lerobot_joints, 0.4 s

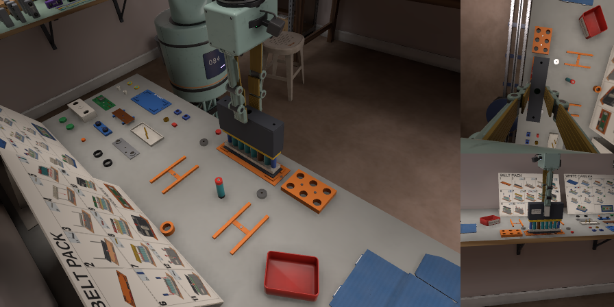R joints 29 32 109 0 38 -30, 650 -349 181, 0 0 -100, 1 -100 0, 39. Torso joints 144. Base. Camera 1051 -761 606, -54 46 -71, 71 70 -9
{"j1.pos": 29.4, "j2.pos": 32.0, "j3.pos": 109.4, "j4.pos": 0.0, "j5.pos": 38.4, "j6.pos": -29.7, "grip.pos": 22, "t1.pos": 143.7, "forward.pos": 0.0, "left.pos": 0.0, "turn_left.pos": 0.0}

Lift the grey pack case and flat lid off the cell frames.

{"j1.pos": 30.4, "j2.pos": 29.3, "j3.pos": 107.4, "j4.pos": 0.0, "j5.pos": 43.4, "j6.pos": -30.7, "grip.pos": 19, "t1.pos": 143.7, "forward.pos": 0.1, "left.pos": 0.0, "turn_left.pos": 0.0}
